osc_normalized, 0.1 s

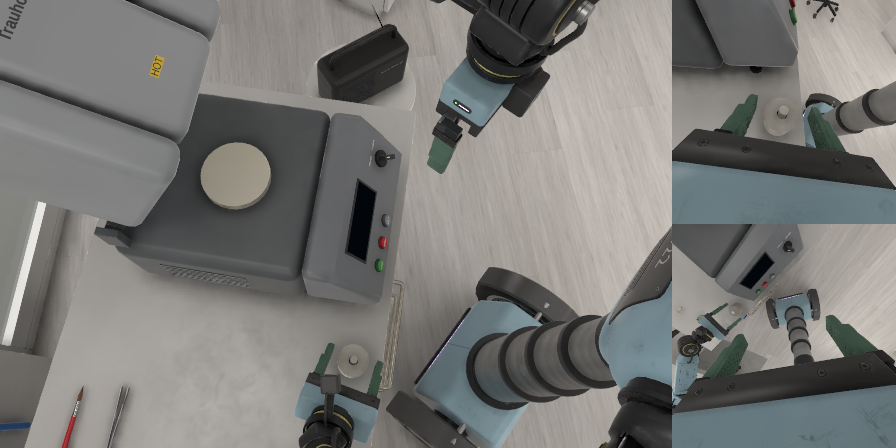R 356 22 439, 0 0 -100, 0 -100 0, 110. L 310 274 73, 25 -72 -64, -95 -32 -1, 71. Camera 286 340 963, 20 -25 -95, -78 -62 0

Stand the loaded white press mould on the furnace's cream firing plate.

[0.000, 0.000, 0.000, 0.000, 0.000, 0.000, -1.00, 0.004, -0.014, -0.036, -0.053, -0.019, -0.018, -0.53]
